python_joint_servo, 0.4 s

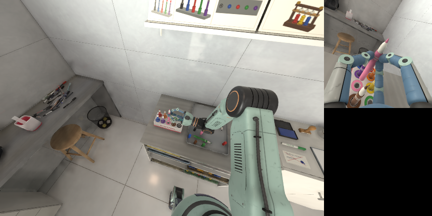R joints -7 58 107 -78 -87 100, 453 305 186, 10 100 -1, 100 -10 -1, 8, tips 0 -17 146, 6 7 142, -6 7 142. Torso joints 302. Base. Camera 42 233 787, 58 19 -79, 31 -95 0
arm.servo_j([-0.118, 1.005, 1.865, -1.361, -1.515, 1.744])
arm.gripper.move(0.008)
arm.move_thumb(0.000, -0.017, 0.146)
arm.move_index(0.006, 0.007, 0.142)
arm.move_middle(-0.006, 0.007, 0.142)
torso.move(0.302)
base.move(0.000, 0.000, 0.000)

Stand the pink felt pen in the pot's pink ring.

arm.servo_j([-0.118, 1.020, 1.854, -1.359, -1.515, 1.737])
arm.gripper.move(0.000)
arm.move_thumb(0.000, -0.001, 0.138)
arm.move_index(-0.005, -0.004, 0.134)
arm.move_middle(0.005, -0.003, 0.133)
